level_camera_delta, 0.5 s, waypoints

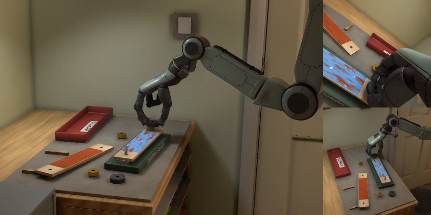R -17 476 1571, 0 100 0, -95 0 30, 31, tips 19 31 149, 31 81 150, 8 82 150, -13 50 72. Camera 1407, 0 27 96, 100 -2 0

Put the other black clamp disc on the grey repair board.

R509482562500500500486t500504499i500498500m500498499r500501498
